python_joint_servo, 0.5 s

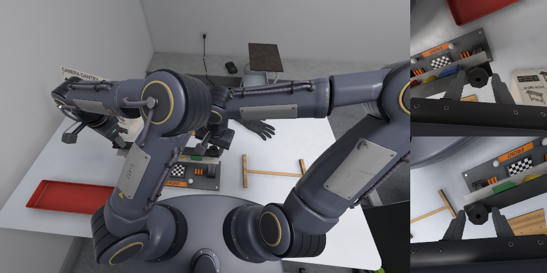R joints 0 29 52 117 -38 68 -84, 309 -28 275, 0 0 -100, 39 92 0, 45. L joints -55 57 -111 116 44 73 82, 342 321 276, 0 0 -100, 52 86 0, 45. Torso joints 539. Base. Head 0 58. Camera 41 0 788, 53 0 -85, 0 -100 0
right.servo_j([0.005, 0.505, 0.905, 2.037, -0.663, 1.183, -1.462])
right.gripper.move(0.045)
left.servo_j([-0.954, 0.999, -1.929, 2.028, 0.772, 1.274, 1.430])
left.gripper.move(0.045)
torso.move(0.539)
base.move(0.000, 0.000, 0.000)
head.move(0.002, 1.011)

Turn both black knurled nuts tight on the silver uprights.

right.servo_j([0.108, 0.584, 1.063, 2.036, -0.746, 1.254, -2.051])
left.servo_j([-0.903, 1.113, -1.994, 2.030, 0.865, 1.373, 2.005])
head.move(0.002, 1.009)
